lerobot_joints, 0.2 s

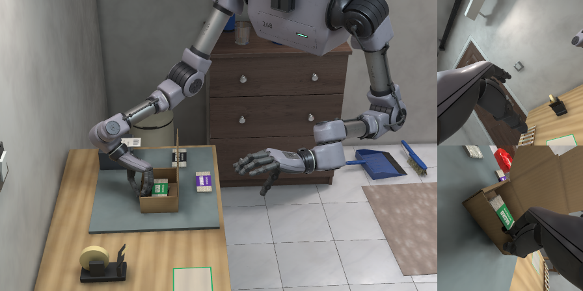R joints 24 12 59 50 -101 -151, 460 -256 59, 28 31 -91, -75 67 0, 0, tips 15 37 125, 21 53 126, 5 52 126, -11 51 121, -29 52 110. L joints -22 11 129 69 -30 -58, 442 162 294, 69 -39 -61, -49 36 -79, 96, tips 15 12 123, 26 -105 124, 5 -106 125, -16 -106 122, -40 -102 103. Torso joints 625. Base. Camera 1530 963 1261, -65 -54 -54, -64 76 0
{"right_j1.pos": 23.5, "right_j2.pos": 11.6, "right_j3.pos": 58.6, "right_j4.pos": 50.3, "right_j5.pos": -101.4, "right_j6.pos": -151.2, "right_grip.pos": 0, "right_thumb_x.pos": 15.2, "right_thumb_y.pos": 36.9, "right_thumb_z.pos": 124.5, "right_index_x.pos": 20.9, "right_index_y.pos": 52.8, "right_index_z.pos": 125.6, "right_middle_x.pos": 5.0, "right_middle_y.pos": 51.5, "right_middle_z.pos": 125.7, "right_ring_x.pos": -11.1, "right_ring_y.pos": 50.6, "right_ring_z.pos": 121.4, "right_little_x.pos": -29.0, "right_little_y.pos": 51.7, "right_little_z.pos": 109.7, "left_j1.pos": -21.8, "left_j2.pos": 11.4, "left_j3.pos": 128.9, "left_j4.pos": 68.8, "left_j5.pos": -29.5, "left_j6.pos": -57.6, "left_grip.pos": 100, "left_thumb_x.pos": 15.0, "left_thumb_y.pos": 12.0, "left_thumb_z.pos": 123.1, "left_index_x.pos": 25.9, "left_index_y.pos": -105.4, "left_index_z.pos": 124.4, "left_middle_x.pos": 5.0, "left_middle_y.pos": -106.2, "left_middle_z.pos": 125.3, "left_ring_x.pos": -16.1, "left_ring_y.pos": -106.4, "left_ring_z.pos": 121.7, "left_little_x.pos": -39.7, "left_little_y.pos": -102.0, "left_little_z.pos": 103.2, "t1.pos": 625.3, "forward.pos": 0.0, "left.pos": 0.0, "turn_left.pos": 0.0}

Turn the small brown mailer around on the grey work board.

{"right_j1.pos": 23.5, "right_j2.pos": 11.6, "right_j3.pos": 58.6, "right_j4.pos": 50.3, "right_j5.pos": -101.4, "right_j6.pos": -151.2, "right_grip.pos": 0, "right_thumb_x.pos": 16.2, "right_thumb_y.pos": 52.9, "right_thumb_z.pos": 119.5, "right_index_x.pos": 20.9, "right_index_y.pos": 47.8, "right_index_z.pos": 122.6, "right_middle_x.pos": 5.0, "right_middle_y.pos": 47.5, "right_middle_z.pos": 123.7, "right_ring_x.pos": -11.1, "right_ring_y.pos": 47.9, "right_ring_z.pos": 121.4, "right_little_x.pos": -28.1, "right_little_y.pos": 48.9, "right_little_z.pos": 109.7, "left_j1.pos": -21.9, "left_j2.pos": 11.4, "left_j3.pos": 128.9, "left_j4.pos": 68.8, "left_j5.pos": -29.5, "left_j6.pos": -57.6, "left_grip.pos": 100, "left_thumb_x.pos": 15.0, "left_thumb_y.pos": 11.9, "left_thumb_z.pos": 123.1, "left_index_x.pos": 25.9, "left_index_y.pos": -105.4, "left_index_z.pos": 124.4, "left_middle_x.pos": 5.0, "left_middle_y.pos": -106.2, "left_middle_z.pos": 125.3, "left_ring_x.pos": -16.1, "left_ring_y.pos": -106.4, "left_ring_z.pos": 121.6, "left_little_x.pos": -39.7, "left_little_y.pos": -102.0, "left_little_z.pos": 103.2, "t1.pos": 625.3, "forward.pos": 0.0, "left.pos": 0.0, "turn_left.pos": 0.0}
